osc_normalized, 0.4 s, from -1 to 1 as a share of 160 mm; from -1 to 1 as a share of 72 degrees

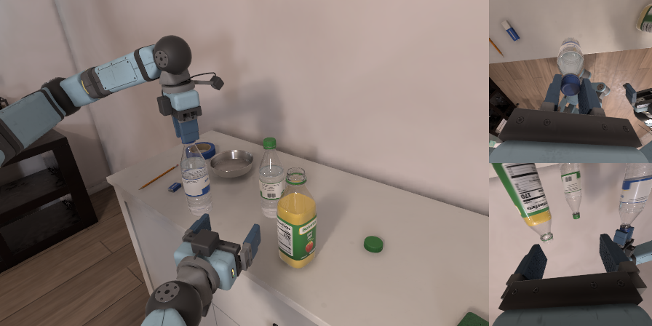R 525 300 161, 42 91 0, -91 42 0, 90. L 435 536 260, 0 0 -100, 48 -88 0, 31. Camera 574 -153 538, -2 88 -47, 100 -3 -9

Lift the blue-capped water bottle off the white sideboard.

[-0.001, 0.004, -0.001, 0.000, 0.000, 0.000, -0.85, 0.247, -0.356, 0.072, 0.002, 0.000, -0.202, 0.44]
